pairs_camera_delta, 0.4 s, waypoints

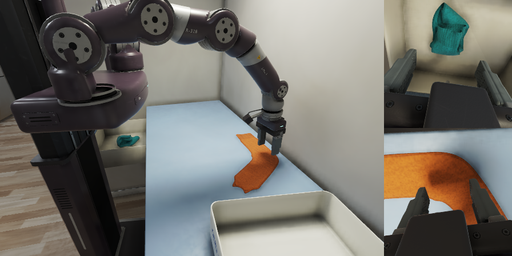R 289 70 708, 10 88 46, 35 41 -84, 64. L -399 -70 1082, 2 90 44, 20 43 -88, 94. Base. Camera 1236, -2 -90 -44

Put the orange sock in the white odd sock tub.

R: position x=-1 y=+36 z=+22 rotation rx=+0.0 ry=-0.3 rz=-0.2 grip=-1 | L: position x=+0 y=+0 z=+0 grip=+1
